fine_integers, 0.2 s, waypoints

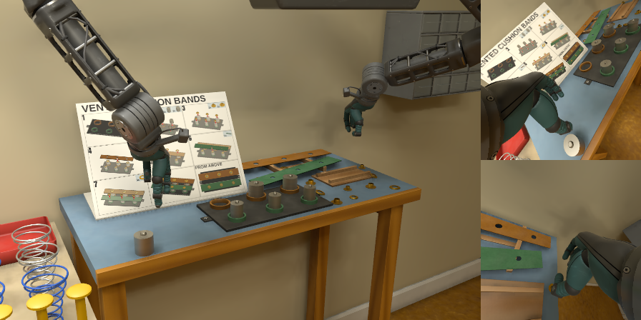R 357 -315 111, 0 -1 -100, 98 -21 1, 21, tips 16 22 106, 17 72 107, 6 43 74, -10 40 66. L 61 354 113, 0 -1 -100, -95 31 0, 58, tips 15 -10 124, 23 -84 126, 6 -84 125, -10 -40 66. Base. Camera -888 511 500, 89 -32 -31, -34 -94 0
35678,-31484,11134,24392,19664,-32,2088,1644,2172,10622,1667,7188,10735,626,4333,7414,-1024,4027,6616,6054,35402,11338,18423,-25362,146,5844,1495,-1035,12425,2347,-8386,12551,634,-8373,12503,-991,-4004,6613,0,0,0

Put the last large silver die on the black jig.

35687,-31496,11143,24387,19656,-38,2112,1641,2174,10664,1653,7190,10728,628,4334,7425,-1024,4026,6626,3908,39651,9838,18244,-25403,68,5864,1507,-1008,12426,2337,-8332,12551,631,-8390,12506,-992,-3998,6556,-1,4,-3
